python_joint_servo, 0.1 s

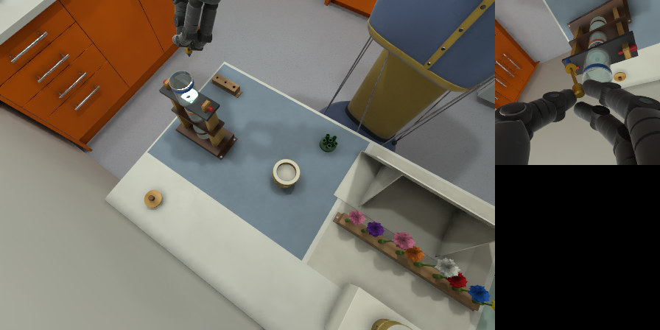R joints 145 42 -131 125 -74 3 88, 717 -330 393, 43 -23 -87, 30 95 -10, 1, tips 0 -12 176, 15 15 179, -15 6 176. Torso joints 631. Base. Camera 885 102 782, -18 -27 -94, -76 65 -4
arm.servo_j([2.536, 0.741, -2.288, 2.179, -1.300, 0.048, 1.537])
arm.gripper.move(0.001)
arm.move_thumb(0.000, -0.012, 0.176)
arm.move_index(0.015, 0.015, 0.179)
arm.move_middle(-0.015, 0.006, 0.176)
torso.move(0.631)
base.move(0.000, 0.000, 0.000)

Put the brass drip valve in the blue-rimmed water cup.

arm.servo_j([2.516, 0.810, -2.224, 2.101, -1.263, 0.095, 1.538])
arm.gripper.move(0.000)
arm.move_thumb(0.000, -0.007, 0.174)
arm.move_index(0.015, 0.007, 0.176)
torso.move(0.629)
